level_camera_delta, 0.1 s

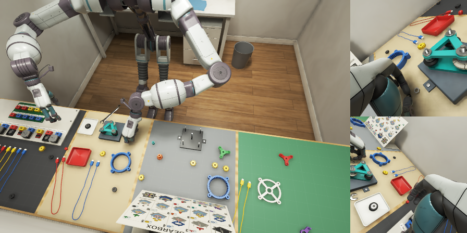R -686 810 548, -1 100 0, 31 1 -95, 84, tips 21 6 153, 30 110 154, 6 110 155. L -291 981 461, 0 100 1, 35 -1 94, 0, tips 24 -42 133, 28 -69 136, 9 -56 78. Base. Camera 984, -4 85 52, 100 4 0

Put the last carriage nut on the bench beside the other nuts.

R500500500500500500499t500500500i500500500m500500500 L500500500500500500499t500499500i500502500m500500500 B500500500
